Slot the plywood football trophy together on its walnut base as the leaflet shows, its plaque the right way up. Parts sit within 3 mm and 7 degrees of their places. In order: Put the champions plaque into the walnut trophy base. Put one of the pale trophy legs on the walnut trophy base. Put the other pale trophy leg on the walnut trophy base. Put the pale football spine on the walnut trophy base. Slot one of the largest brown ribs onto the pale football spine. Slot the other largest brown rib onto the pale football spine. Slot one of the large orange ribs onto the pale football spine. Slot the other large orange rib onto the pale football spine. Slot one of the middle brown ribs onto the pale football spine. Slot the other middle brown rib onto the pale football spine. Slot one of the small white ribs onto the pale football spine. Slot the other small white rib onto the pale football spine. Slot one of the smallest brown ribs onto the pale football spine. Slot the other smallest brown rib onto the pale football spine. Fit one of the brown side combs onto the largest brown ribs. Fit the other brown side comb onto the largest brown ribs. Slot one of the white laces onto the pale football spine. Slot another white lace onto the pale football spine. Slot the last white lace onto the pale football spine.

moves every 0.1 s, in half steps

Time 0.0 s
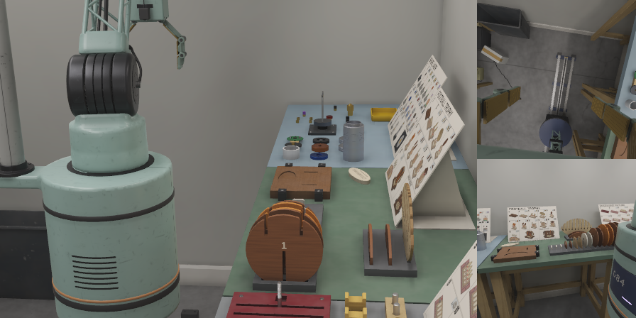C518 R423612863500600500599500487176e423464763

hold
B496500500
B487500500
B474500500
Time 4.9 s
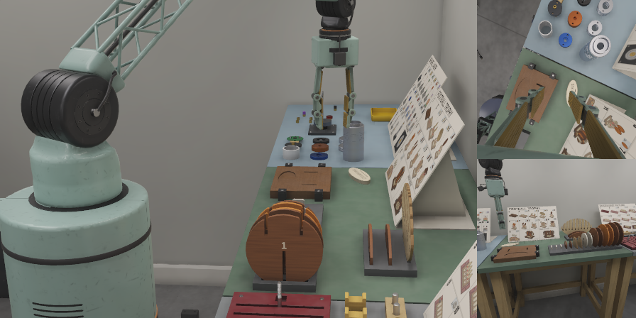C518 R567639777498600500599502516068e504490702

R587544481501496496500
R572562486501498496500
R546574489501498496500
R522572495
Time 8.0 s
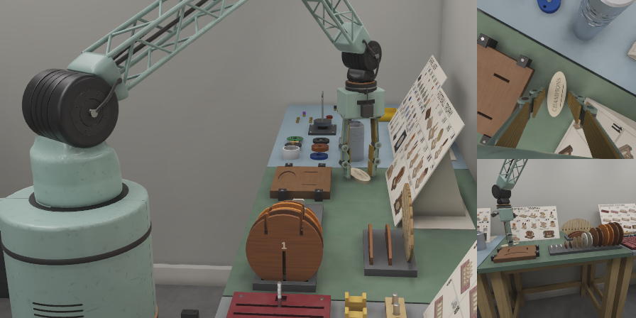C518 R583675773500600500598500521056e519516707

R500500500500500500460
R500500500500500500460
R500500500500500500490
R500500500500500500490
R500500500500500500490
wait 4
R500490500
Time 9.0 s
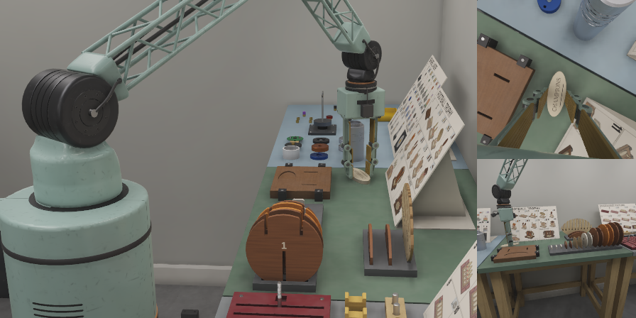C518 R583675773500600500598500521047e519516707

R500476500
R500458500
R500448500500504500500
R496456499498510499500
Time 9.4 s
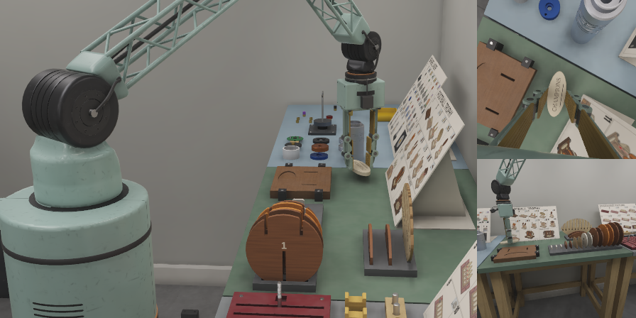C518 R583667773500600500598500520047e518510705

R490472497498516499500
R486484498499524502500
R483488495499532502500
R481494495500534500500
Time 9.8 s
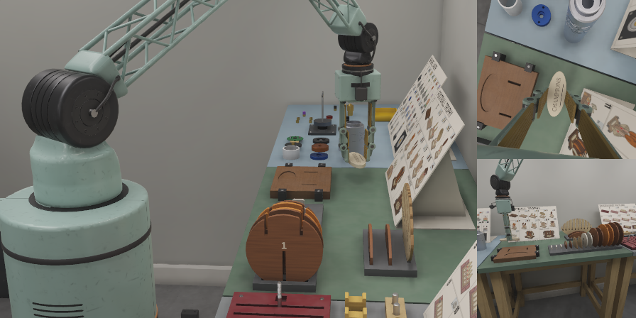C518 R580662772500600500600500502047e515506704

R480496497500534500500
R478496496498536501500
R480500497498536501500
R481500495499536502500
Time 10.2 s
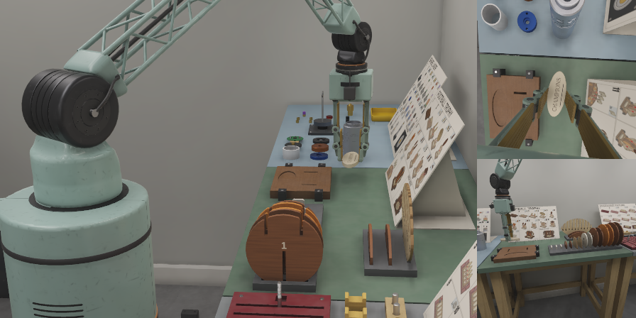C518 R576662771500600500597500475047e513503704

R481500495500536500500
R481500495500536500500
R481500495500536500500
R481498495499536502500
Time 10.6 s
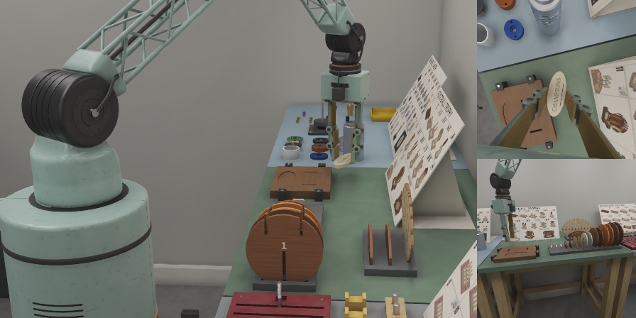C518 R571662770500600500586500448047e511500704

R481496495499534502500
R481500495499536502500
R479500494500536500500
R480500497500536500500
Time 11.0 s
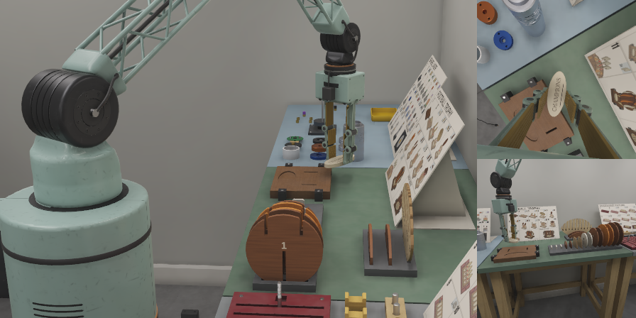C518 R567662769500600500568500427047e509497704

R480500497500536500500
R480500497499536502500
R479498494499534502500
R481498495499534502500
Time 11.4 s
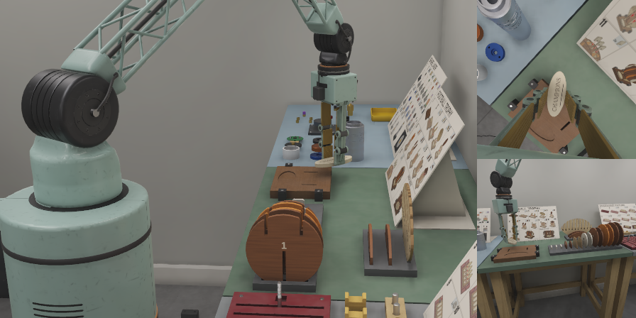C518 R562662768500600500545500411047e506495704

R481498495500536500500
R481500495498536499500
R481500495498536501500
R481500495499536502500
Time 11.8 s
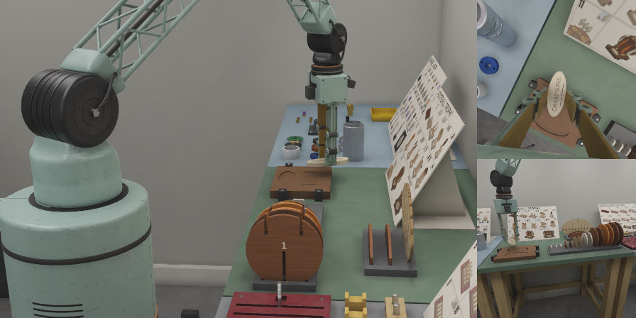C518 R558661767500600500518500402047e504493704

R481500495500536500500
R479498494500536500500
R480498497500536500500
R480498497499534502500
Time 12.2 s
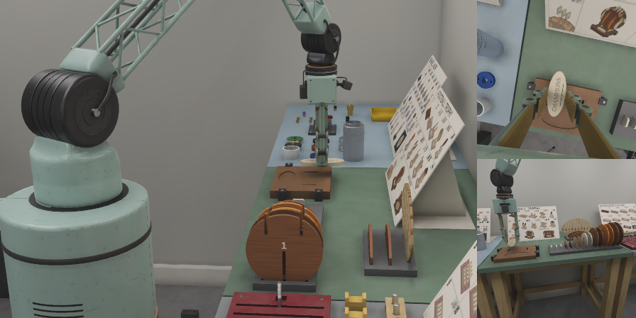C518 R554661766500600500490500400047e502491704

R481500495499536502500
R481500495500536500500
R481500495500536500500
R481500495500536500500
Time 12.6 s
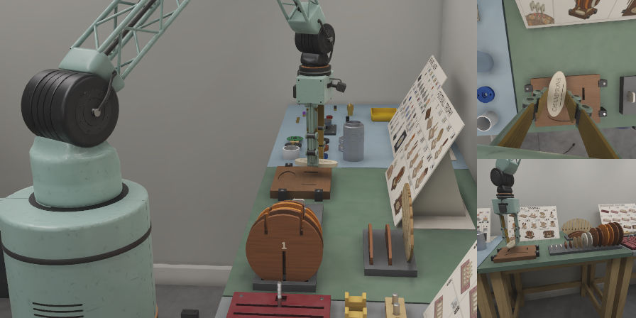C518 R549661765500600500463500407047e500489704

R481498495499536502500
R479498494499536502500
R480500497498536501500
R480500497498536499500
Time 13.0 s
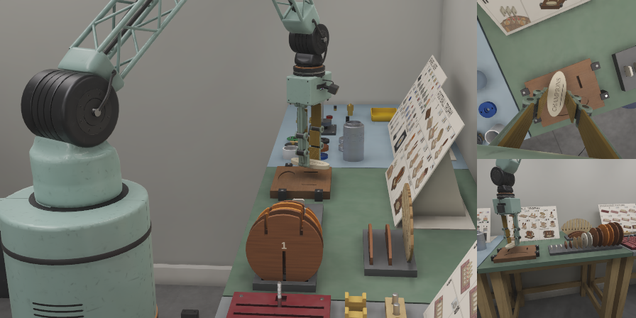C518 R545661764500600500438500421047e498487704

R480500497500534500500
R479498494500534500500
R481500495500536500500
R481500495499536502500
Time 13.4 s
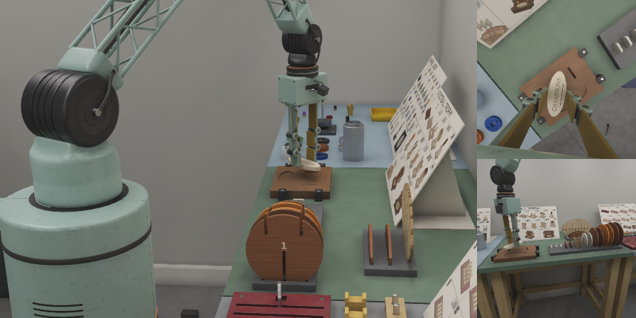C518 R541661763501600500419501441047e495485704

R481500495499536502500
R481498495499536502500
R481498495500536500500
R481498495500536500500
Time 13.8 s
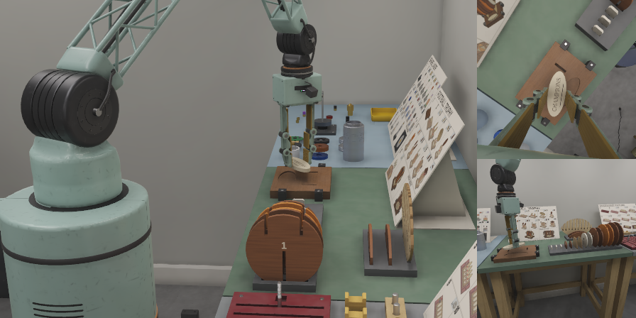C518 R536661762500600500406500466047e493483704

R480500497500536500500
R480500497500536500500
R480500497499534502500
R481502495499532502500
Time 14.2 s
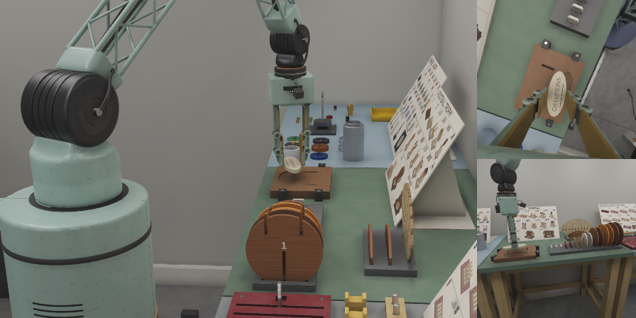C518 R532661761500600500400500494047e491481704

R483504495499530502500
R488508497500524500500
R492514498500516500500
R496520499500508500500
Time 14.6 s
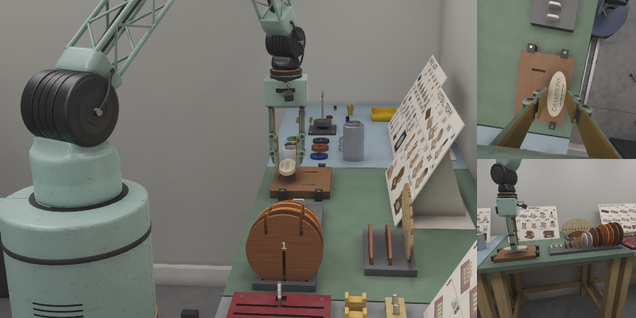C518 R529663761500600500401500512047e490482705

R498522499
R500514500
hold
hold
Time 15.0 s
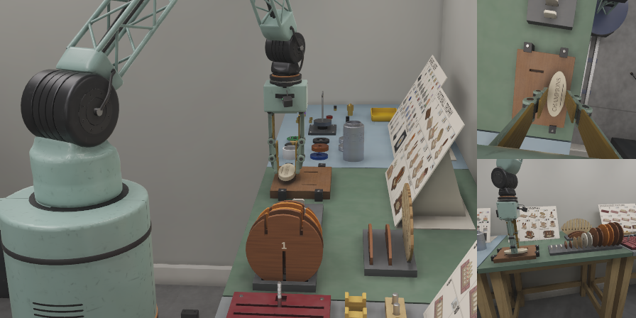C518 R529666761500600500401500513047e491484706

hold
hold
R500506500
R501510502
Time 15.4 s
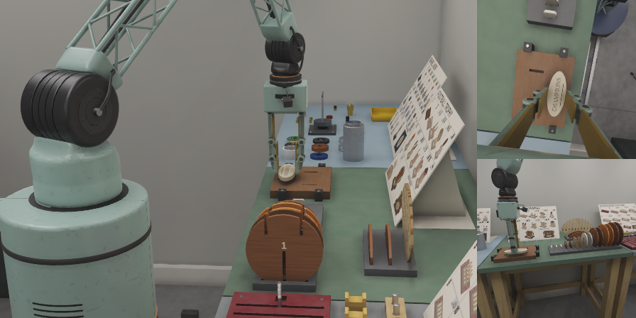C518 R529667761500600500401500513047e491484706

R501514502
R500514500
R500514500
R500510500
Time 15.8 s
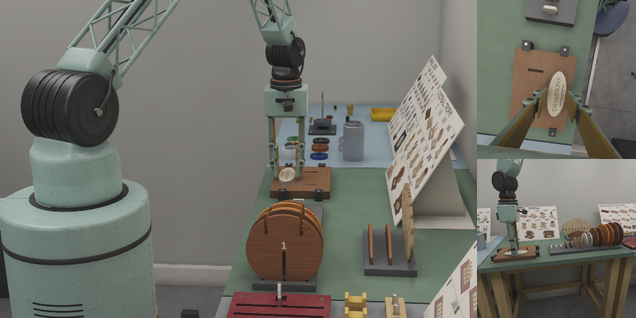C518 R529669761500600500401500513047e492486707

R500506500
hold
hold
R500500500
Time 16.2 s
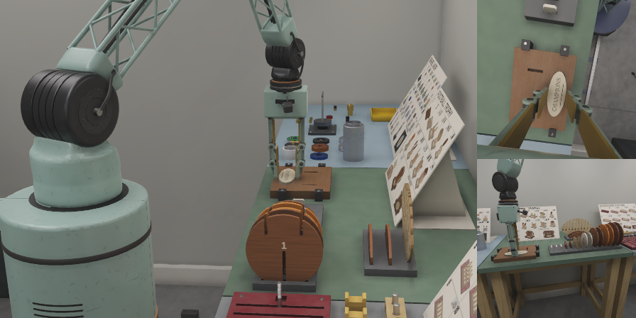C518 R529670761500600501401500513047e492486708

R500498500
hold
hold
R500500500500500500512
hold
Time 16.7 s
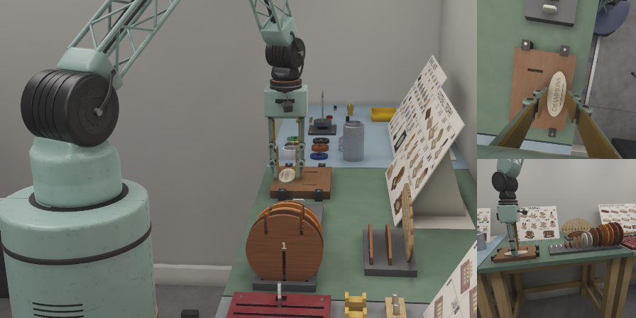C518 R529670761500600500401500513048e492486708

hold
hold
R500496500
R500486500
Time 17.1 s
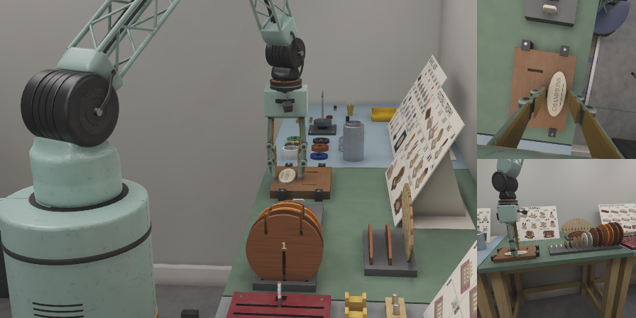C518 R529669761500600500401500513060e492486708

R500470500
R502446494500498500500
R501428482500490500500
R500424461500480500500
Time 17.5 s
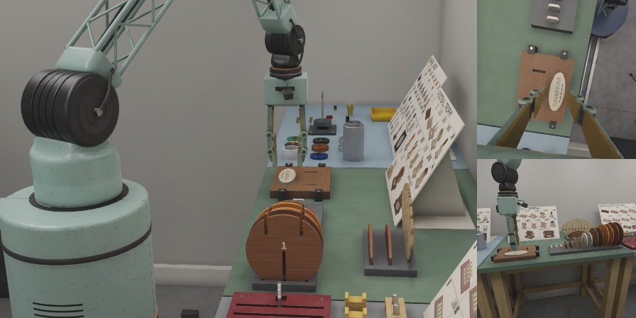C518 R529658759501600501400500510060e489478702

R499438442498472501460
R500456430498466501460
R499474425498464501460
R499482423498464501464
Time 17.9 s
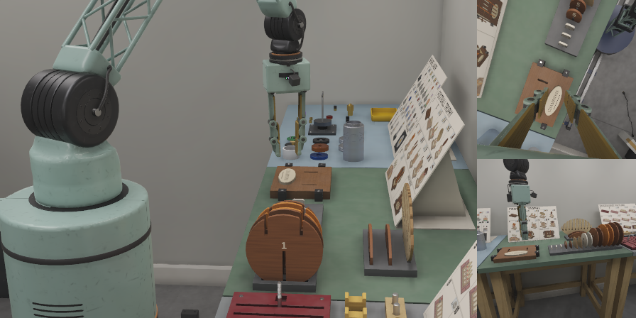C518 R529648745501600501401501486038e487467690

R499484423498462501500
R499486423496462501500
R499486423496464501500
R501486426496464501500
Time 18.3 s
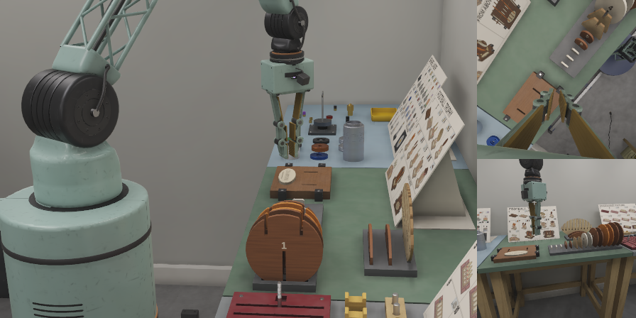C518 R529645728500600501409501458016e487460680

R499486423496464501500
R499486423496464501500
R499484423498462501500
R499486423498462501500
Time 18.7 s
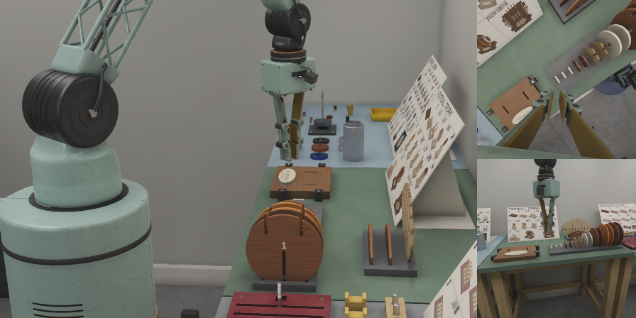C518 R528641711500600502425501434016e487453669

R499486423496464499500
R499486425496464499500
R499484425496464501500
R499486423496464501500
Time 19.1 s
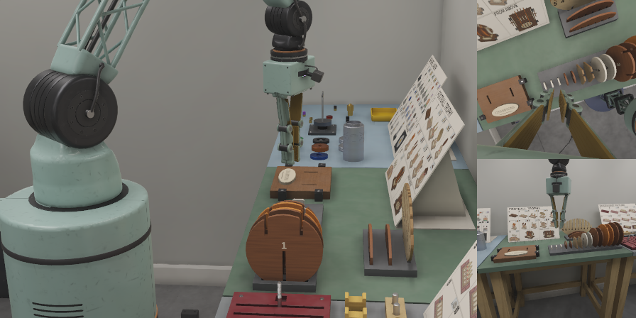C518 R528638694500600502447501415016e487448659

R499488425496464501500
R499490425496464499500
R500500428496464499500
R499516434496468501500
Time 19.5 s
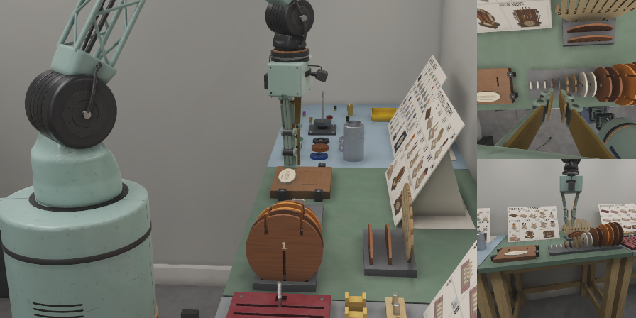C518 R528636678501600501473502404016e487444649

R501538449496476501500
R501558465496484501500
R501562482498492499500
R500550494498498499500
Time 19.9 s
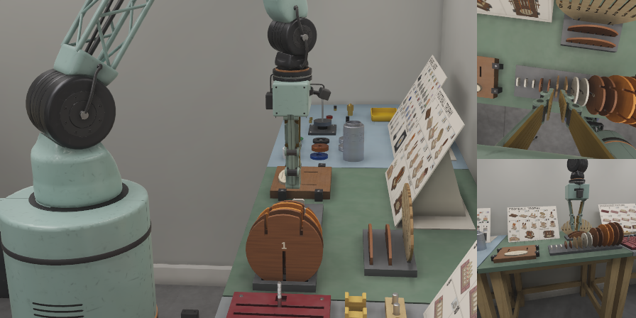C518 R528647669500600501486501401016e497450649

R499528498
R500510500
hold
hold
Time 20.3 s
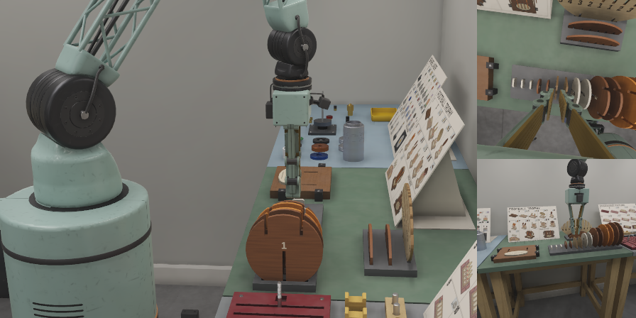C518 R528651669500600500486500401016e500453652

hold
hold
hold
R499510502
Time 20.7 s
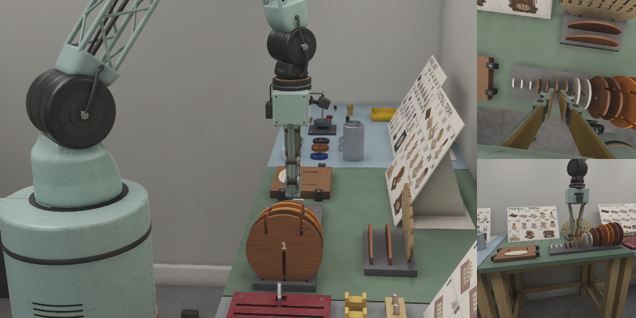C518 R528651669500600500486500401016e500453652

R499522502500498500500
R501536502
R501542502
R500538500
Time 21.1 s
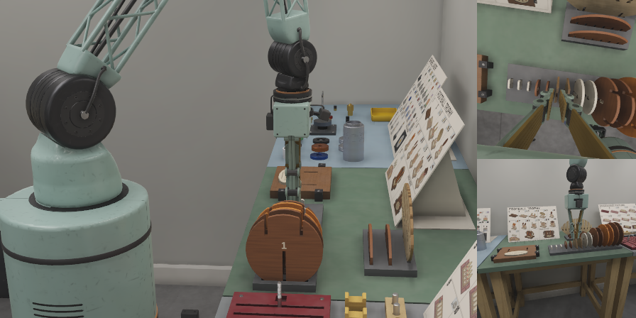C518 R528659669500600500487500401016e505458656

R500526500
hold
R500502500
hold
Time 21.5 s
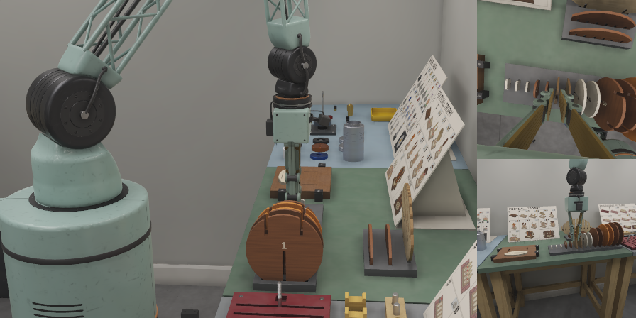C518 R528661669500600500487500401016e508461657

hold
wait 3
R500500500500500500484
hold
hold
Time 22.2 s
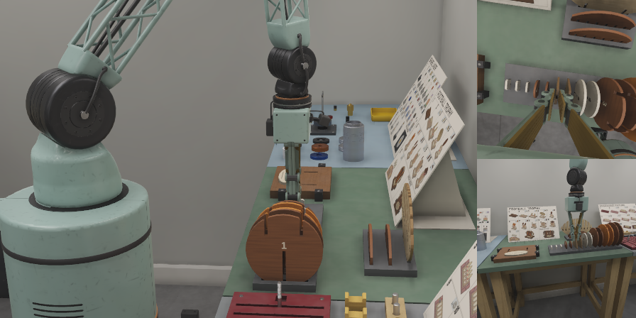C518 R528661669500600500487500401006e508461657

hold
hold
hold
R500498500
R500490500
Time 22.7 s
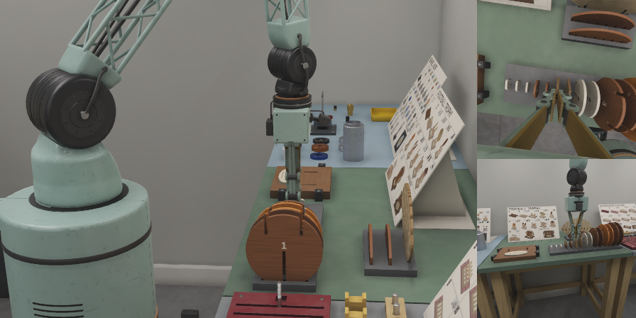C518 R528661669500600500487500401005e508461657

R500478500
R499456502
R500434506
R503418519
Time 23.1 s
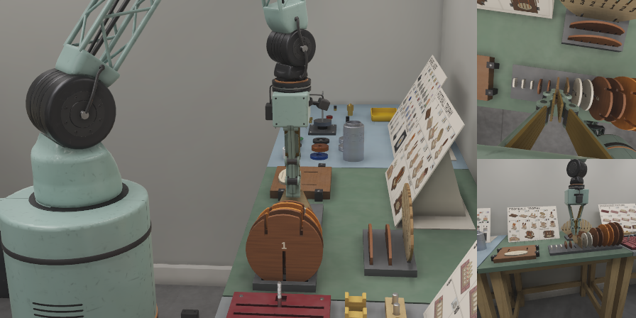C518 R528649670501600500487501401005e500453653

R508416539
R512434565
R515456585
R518478598
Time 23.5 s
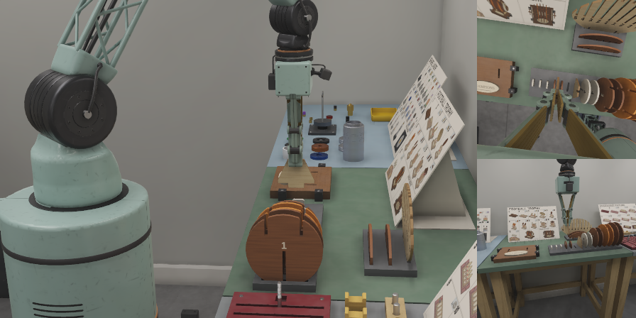C518 R531636685500600499487499401005e488446653

R518492604
R518502604
R518504604
R520502606
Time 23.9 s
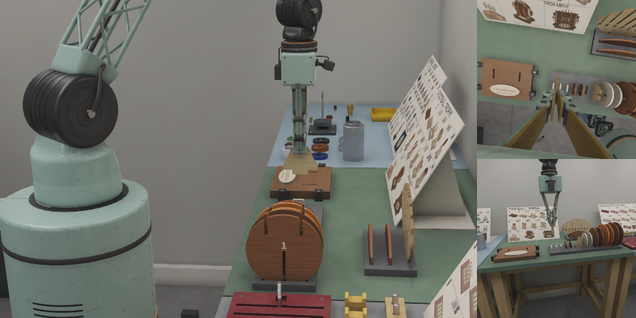C518 R535635708500600498487498401005e488451664

R520502606
R520502606
R518502604
R518502604
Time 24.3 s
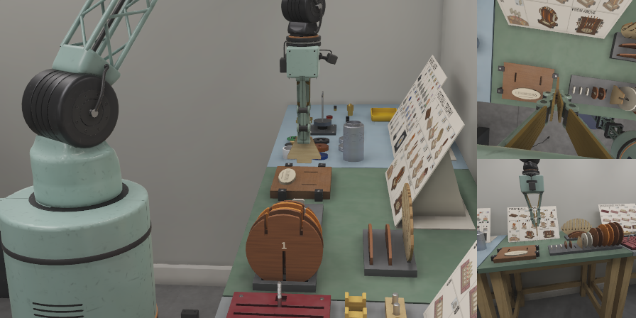C518 R539635731499600498487498401005e489458676

R520504606
R520504604
R518504604
R518506604
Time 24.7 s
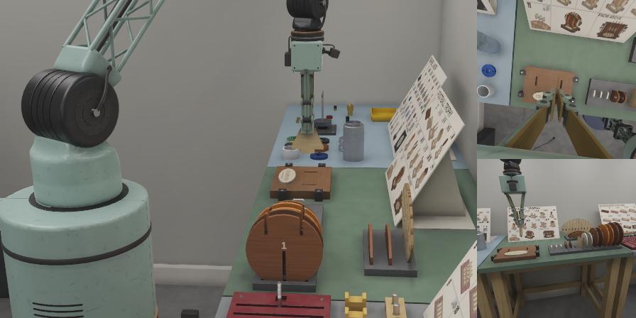C518 R544636754499600498487498401005e490467688

R519512602
R517532587
R513550568
R509566544
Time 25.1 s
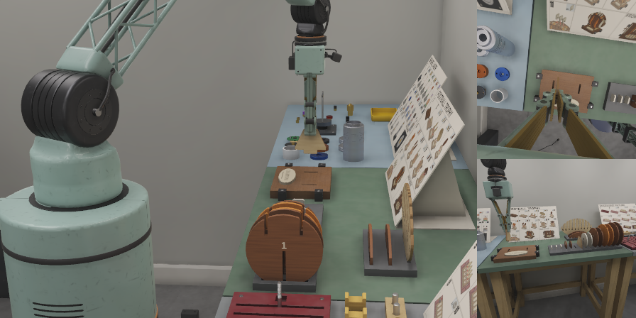C518 R547643771499600498487498401005e493480700

R505568522
R502554507
R500532500
R499514498
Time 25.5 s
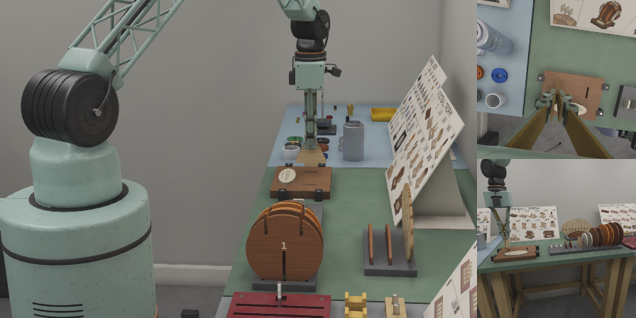C518 R547653773500600500487500401005e496487705

hold
hold
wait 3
R501502498
hold
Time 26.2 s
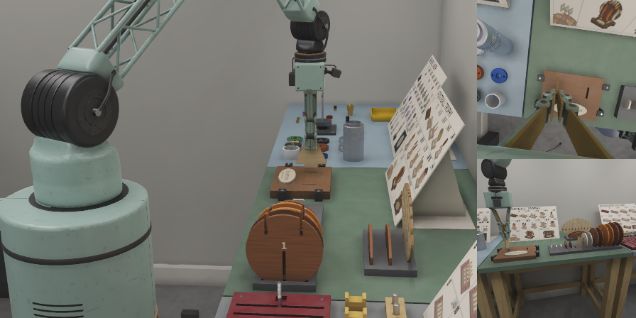C518 R547653773500600500487500401005e496487705

hold
hold
R500506500
R498514499
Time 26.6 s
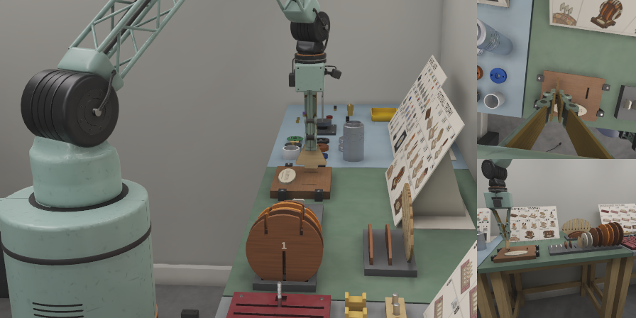C518 R547654772500600500487500401005e496487705

R498520501
R499520502
R500518500
R500518500
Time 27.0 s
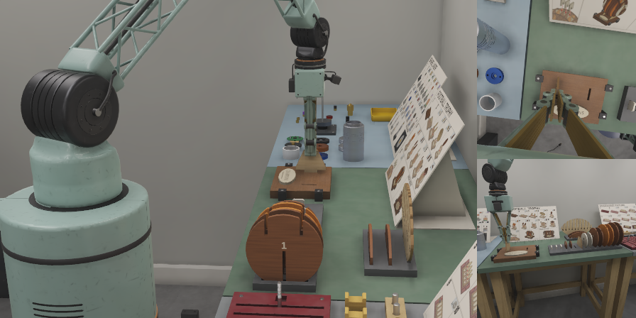C518 R547658772500600500487500401005e497489707

hold
hold
hold
R500500500
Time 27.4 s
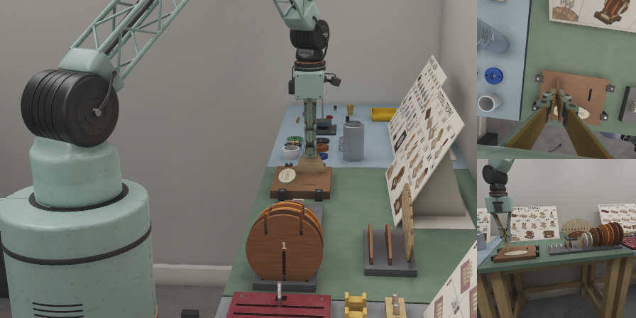C518 R547659772500600500487500401005e497490707

R500500500500500500512
hold
hold
hold
hold
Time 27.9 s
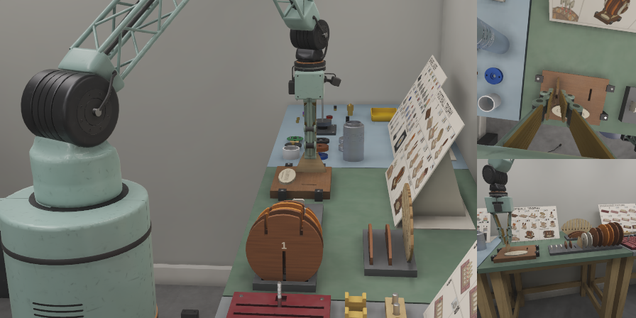C518 R547659772500600500487500401018e497490707

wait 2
R500490500
R500476500
R499452496
R499434487
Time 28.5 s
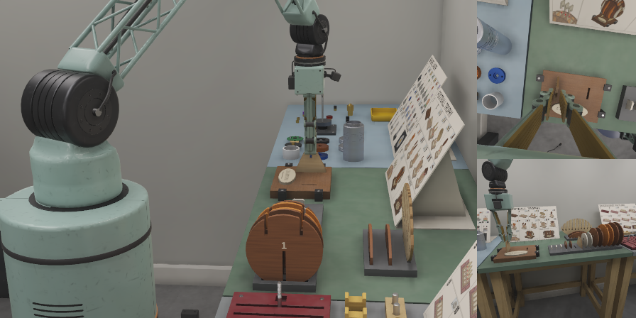C518 R547654772500600500487500401018e496486705

R495428466
R490436444498500499494
R486454420
R482472404498500501500
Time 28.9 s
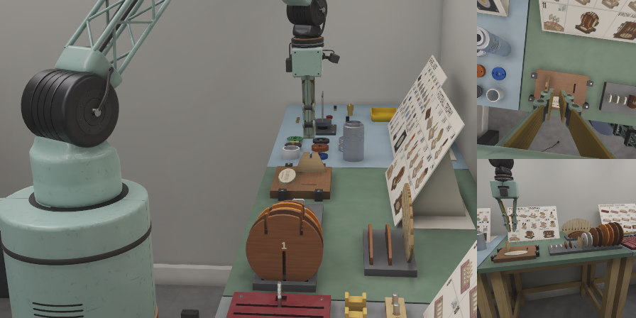C518 R545640761502600501487501401012e491473694

R482486396
R482490394
R482492394495500503500
R482492394
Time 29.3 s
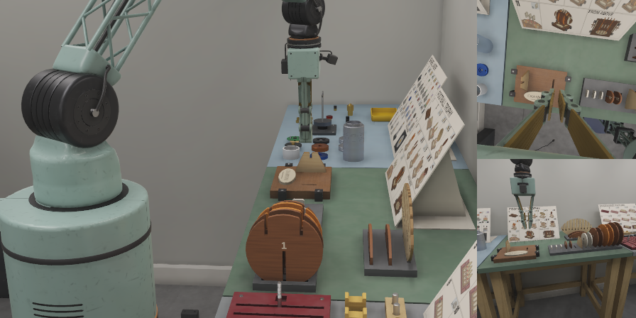C518 R541638737501600501487501401012e489462681

R480492394
R480492394
R482492396493500502500
R482492396
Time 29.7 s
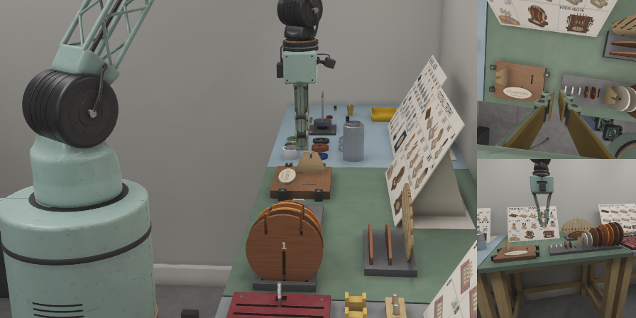C518 R536636714501600501487501401012e488453668

R480492394
R482492394
R482492394
R482492394493500502500
